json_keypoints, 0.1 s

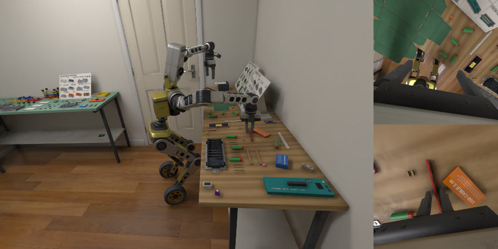R 417 -498 23, -1 0 -100, 94 -35 0, 22. L 337 -53 288, 0 0 -100, 0 -100 0, 110. Base. Camera -164 -1367 612, 18 87 -46, 96 -25 -9
{"right": {"points": [417.8, -497.7, 142.8, 397.5, -490.4, 22.9, 436.8, -505.2, 22.7]}, "left": {"points": [337.1, -52.9, 408.0, 337.1, -117.9, 288.0, 337.0, 12.1, 288.0]}, "base": [0.0, 0.0, 0.000]}

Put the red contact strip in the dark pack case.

{"right": {"points": [417.8, -497.7, 143.3, 407.8, -494.2, 23.3, 426.6, -501.2, 23.2]}}
